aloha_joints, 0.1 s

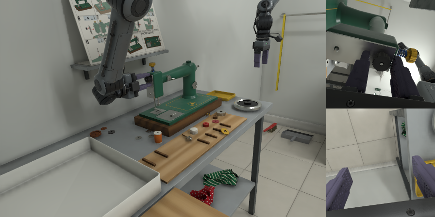R joints 61 84 -124 129 -35 -36 116, 159 -365 181, 0 0 -100, 0 100 0, 94. L joints 35 52 -92 58 14 83 -39, 384 275 213, 0 -100 0, 6 0 100, 34. Torso joints 617. Base. Camera -324 903 449, 66 -66 -36, -73 -68 -7
[0.605, 0.901, -1.614, 1.012, 0.253, 1.455, -0.684, 0.36, 1.070, 1.474, -2.159, 2.257, -0.618, -0.636, 2.031, 1.00, 0.617, 0.000, 0.000, 0.000]

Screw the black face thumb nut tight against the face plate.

[0.613, 0.907, -1.576, 1.021, 0.041, 1.454, -0.418, 0.36, 1.070, 1.474, -2.159, 2.257, -0.618, -0.636, 2.031, 1.00, 0.617, 0.000, 0.000, 0.000]
